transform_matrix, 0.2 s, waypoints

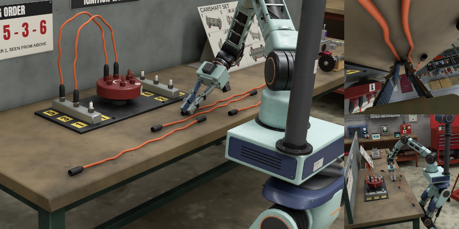R 446 -117 25, 1 81 -59, -100 1 -1, 17. Base. Camera -655 1306 659, 60 -72 -35, -76 -65 5
matrix: -0.001 -1.000 0.013 0.446 -0.590 0.011 0.808 -0.117 -0.808 -0.007 -0.590 0.025; gripper: 0.017
base: 0.000 0.000 0.000

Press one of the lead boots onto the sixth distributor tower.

matrix: -0.002 -1.000 0.013 0.446 -0.591 0.011 0.807 -0.117 -0.807 -0.006 -0.591 0.025; gripper: 0.000
